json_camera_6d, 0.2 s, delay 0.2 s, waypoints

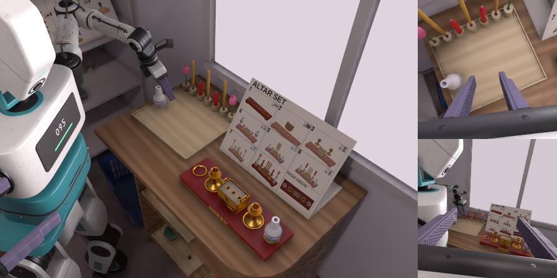R -341 119 730, 53 -56 64, 84 42 -34, 128. L -151 -174 1450, 28 57 78, 47 62 -62, 50. Camera 1089, 0 -70 -72
{"right": {"position": [-0.341, 0.119, 0.730], "rotation": [0.077, -0.719, -0.691, 0.844, 0.416, -0.338], "gripper": 0.128}, "left": {"position": [-0.151, -0.174, 1.450], "rotation": [0.838, -0.538, 0.095, 0.471, 0.625, -0.622], "gripper": 0.050}}

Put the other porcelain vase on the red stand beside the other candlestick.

{"right": {"position": [-0.341, 0.119, 0.730], "rotation": [0.078, -0.718, -0.691, 0.838, 0.423, -0.344], "gripper": 0.128}, "left": {"position": [-0.201, -0.219, 1.515], "rotation": [0.756, -0.624, 0.197, 0.613, 0.571, -0.546], "gripper": 0.050}}
